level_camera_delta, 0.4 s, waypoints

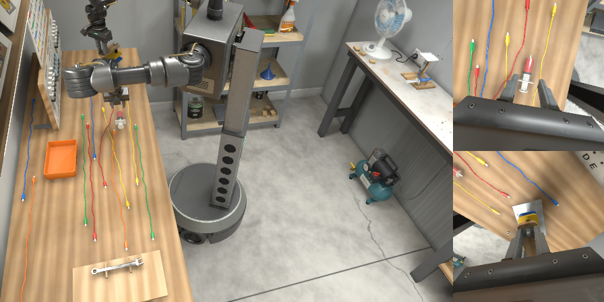R -520 993 1557, 0 100 0, -92 0 39, 23. L -388 1087 1256, -9 94 33, 97 0 25, 40. Base. Camera 2050, 9 73 68, 99 -12 0

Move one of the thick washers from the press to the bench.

R500492500499499500492 L500499501501500500500 B500500500
